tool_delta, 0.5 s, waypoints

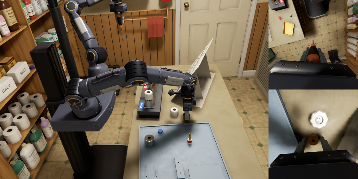R 211 842 936, 0 100 0, 16 0 99, 51. L -148 486 1567, 0 100 -1, -90 1 43, 29. Base. Camera 867, -6 57 82, 100 10 0

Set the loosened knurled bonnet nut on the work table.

R512513314500500500500 L500500500500500500471 B500500500
